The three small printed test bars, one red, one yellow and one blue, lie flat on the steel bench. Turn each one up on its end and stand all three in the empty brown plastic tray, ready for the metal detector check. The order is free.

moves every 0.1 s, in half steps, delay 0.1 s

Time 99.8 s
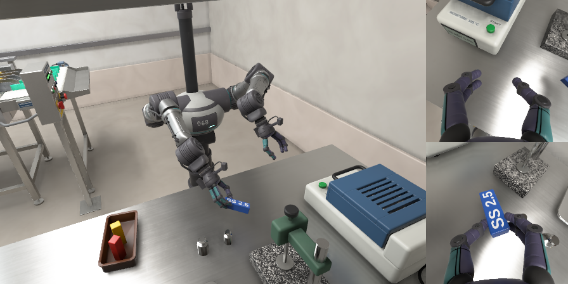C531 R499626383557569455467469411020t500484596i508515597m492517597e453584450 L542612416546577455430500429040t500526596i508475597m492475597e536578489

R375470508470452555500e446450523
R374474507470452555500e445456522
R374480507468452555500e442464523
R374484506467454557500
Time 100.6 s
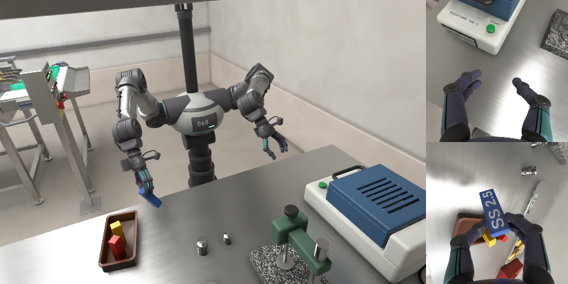C531 R443618385525582448566447447020t500484596i508515597m492517597e427567460 L542612416546577455430500429040t500526596i508475597m492475597e536578489

R418510486474460546500
R443516482480470536500
R471514484486482523500
R490508491492492512500
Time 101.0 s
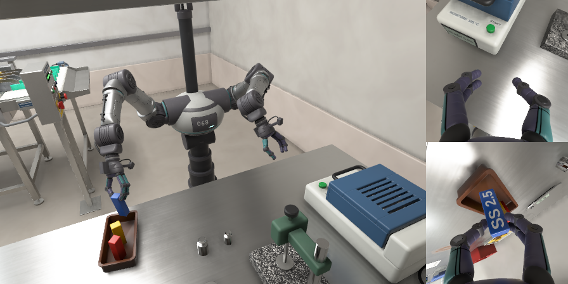C531 R427621382514578439590465476020t500484596i508515597m492517597e417568460 L542612416546577455430500429040t500526596i508475597m492475597e536578489

hold
hold
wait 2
R502500501500498500500
hold
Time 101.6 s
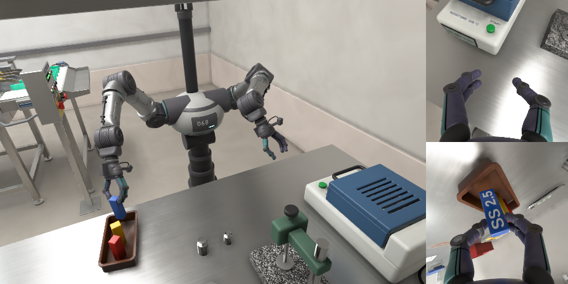C531 R427622381513577438592467479020t500484596i508515597m492517597e417569460 L542612416546577455430500429040t500526596i508475597m492475597e536578489

hold
hold
R499512496501500503500
R501526490500500506500
R503534490500500506500
